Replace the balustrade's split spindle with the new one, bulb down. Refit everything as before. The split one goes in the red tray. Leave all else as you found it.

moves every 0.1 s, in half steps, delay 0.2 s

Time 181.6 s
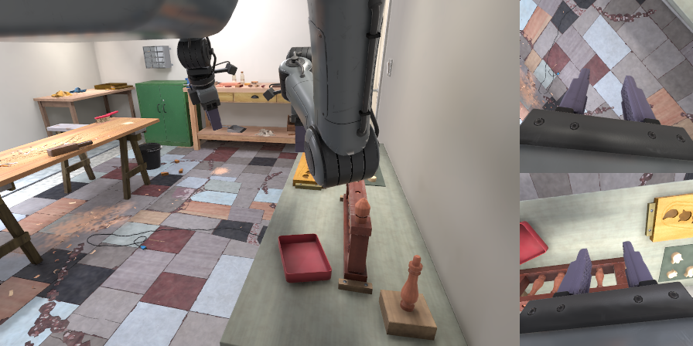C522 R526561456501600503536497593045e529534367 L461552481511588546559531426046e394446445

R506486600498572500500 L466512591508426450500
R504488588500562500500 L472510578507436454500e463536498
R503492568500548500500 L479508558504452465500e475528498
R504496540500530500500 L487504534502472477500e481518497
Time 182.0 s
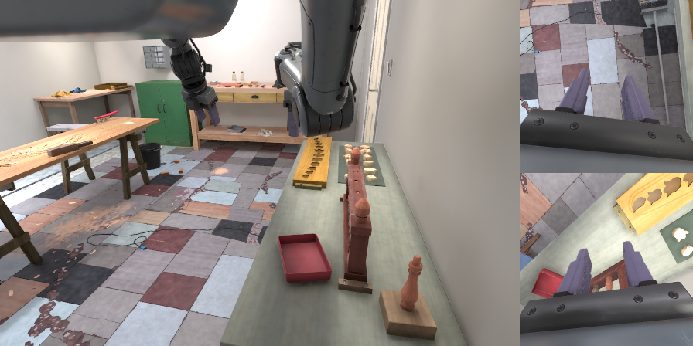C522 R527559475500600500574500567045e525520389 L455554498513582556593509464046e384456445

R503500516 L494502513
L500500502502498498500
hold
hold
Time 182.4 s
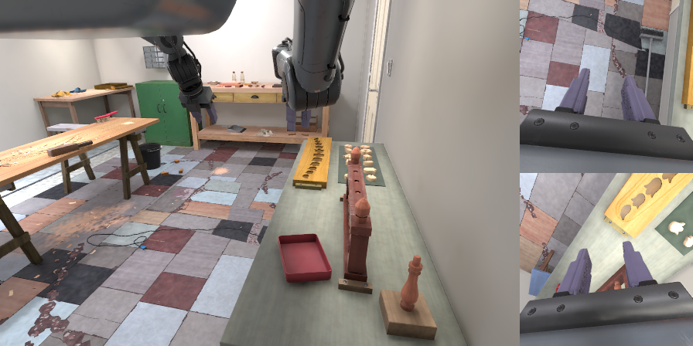C522 R528558480500600500582500557045e523514394 L453555503514580559597500477046e382458444

L502498500e491516497
L502500498e476546492
R500500498500502500500 Le469564487
Le473566484
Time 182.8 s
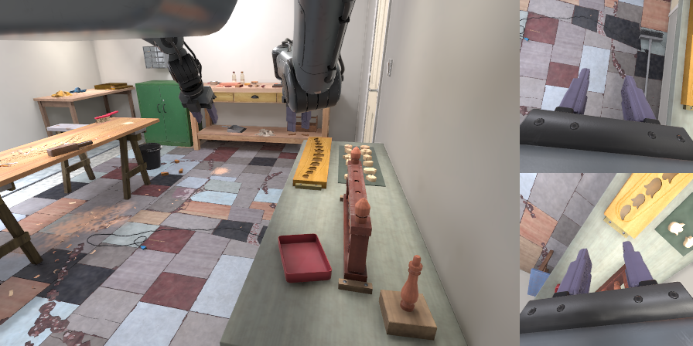C522 R528558480500600500582500557045e523515394 L454555503514580559597500477046e379463444

Le477566482
Le480568479
L500500500500500500500e486566478
Le490566475
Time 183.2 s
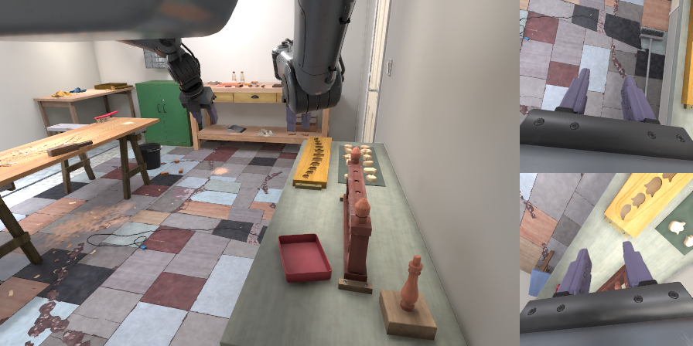C522 R528558480500600500583500556045e523515394 L454555503514580559597500477046e374477440

L500500502e494562475
Le497564472
Le501564469
Le505564467
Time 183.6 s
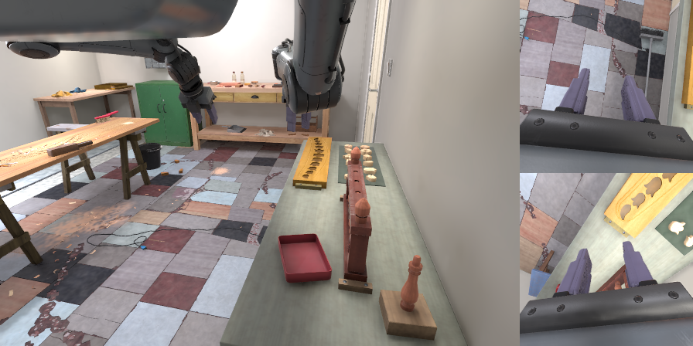C522 R527558480500600500583500556045e523515394 L454555503514580558597500477046e372491434

Le511562466
Le514562463
Le518560461
Le520556460
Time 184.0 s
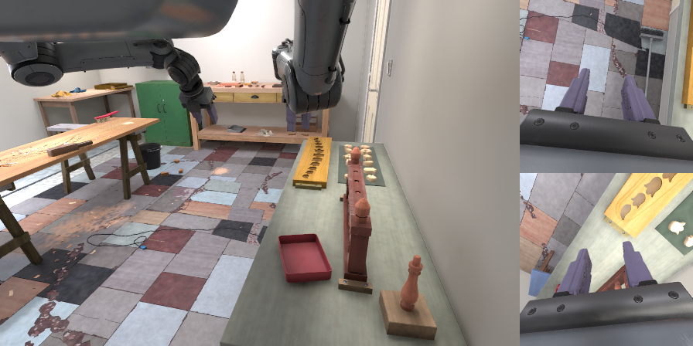C522 R528558480500600500583500556045e523515394 L454555503514580558597500477046e375505426

Le524552460
Le526550459
Le528548459
Le530544459
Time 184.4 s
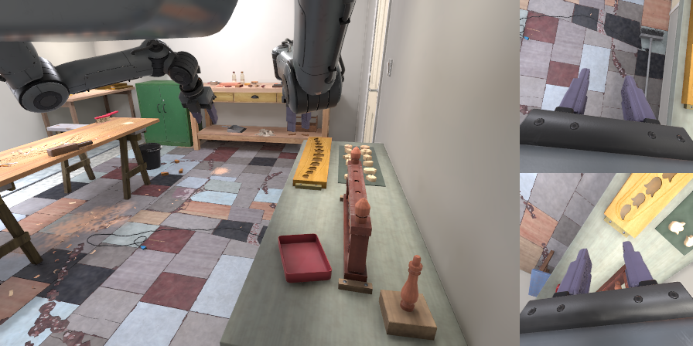C522 R528558480500600500583500556045e523515394 L454555503514580558597500477046e380517418

Le530538459
Le528532461
Le527528465
Le527526467
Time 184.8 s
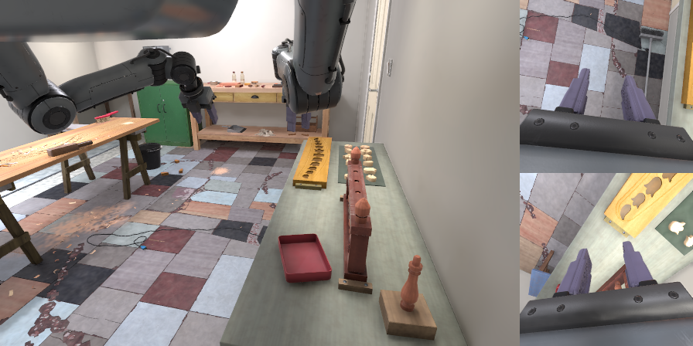C522 R528558480500600500583500556045e523515394 L454555503514580558597500477046e387526408

hold
L500500500
Le503502495
hold
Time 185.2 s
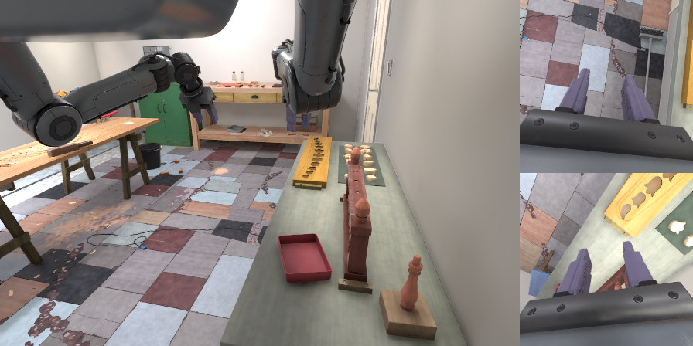C522 R528558480500600500583500556045e523515394 L454555503514580559597500477046e390529404

hold
L495504497471504511500
L492512489443510522500
R505498503 L501516482431516521500
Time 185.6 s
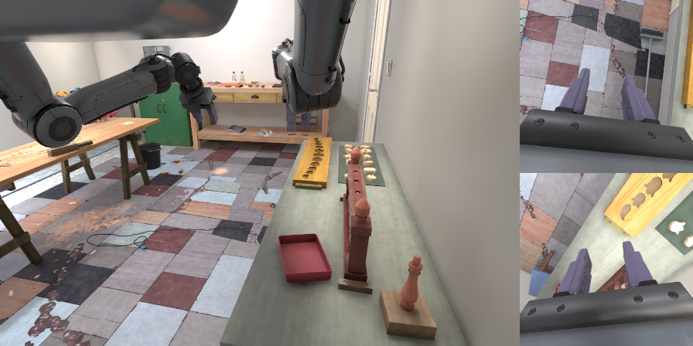C522 R527558480500600500583500556045e523515394 L452555503512585552597501476046e397530404

L498516478425518522500
L501508480438516518500
L504498487469508509500
hold
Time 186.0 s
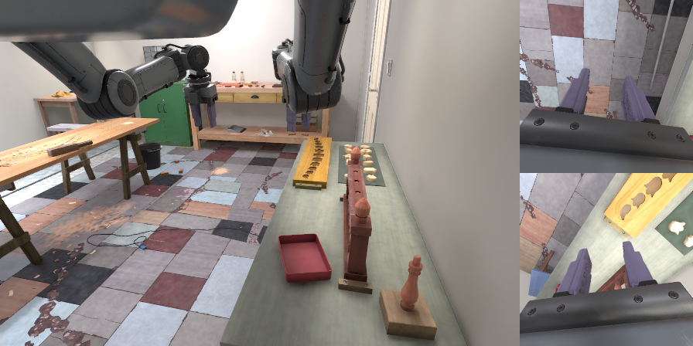C522 R528558481500600500583500556045e523515394 L452558499501600504593500464046e422516417

L500500498
hold
hold
hold
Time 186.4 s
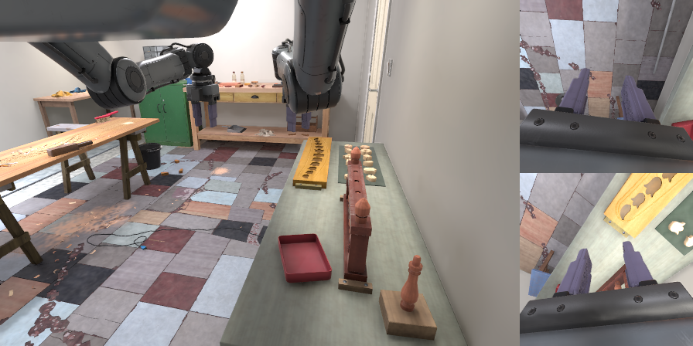C522 R528558480500600500583500556045e523515394 L452558498500600500593500463046e423515418

B500502497
B501506491
B501510483
B501514476
B502518470
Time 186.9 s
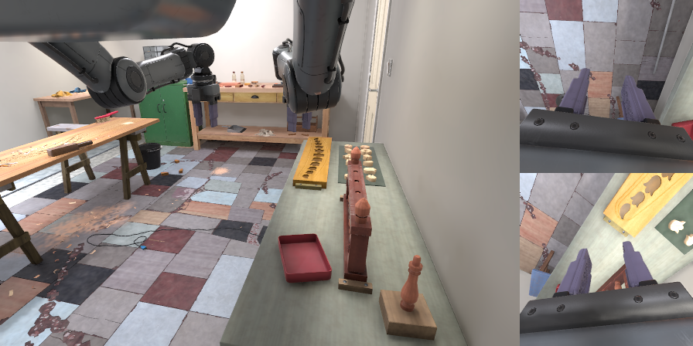C522 R529558479500600500584500554045e522515393 L454558499500600500592500461046e423515420

B503522464
B503525458
B503528452
B504532447
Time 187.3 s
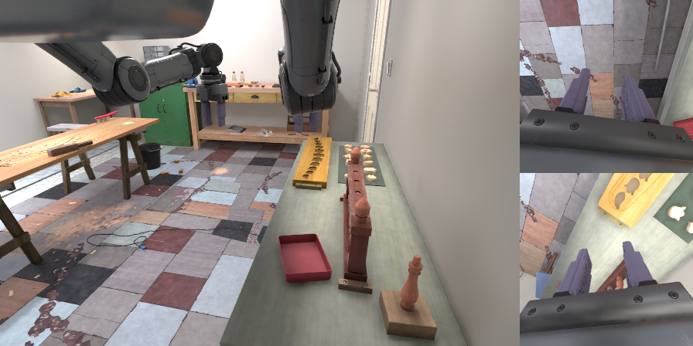C522 R535558475500600500589500546045e519515389 L462558501500600500588500453046e423515426

B505535442
B505538437
B505540432
B506542428
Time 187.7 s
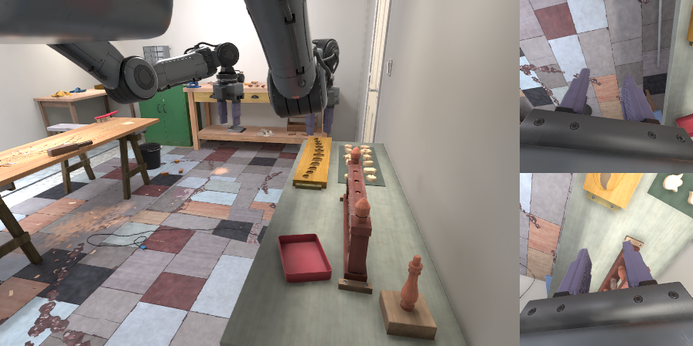C522 R543558465500600500595500531045e514515383 L476558504500600500579500439046e425515437

B507544425
B507546423
B507547421
B508548419
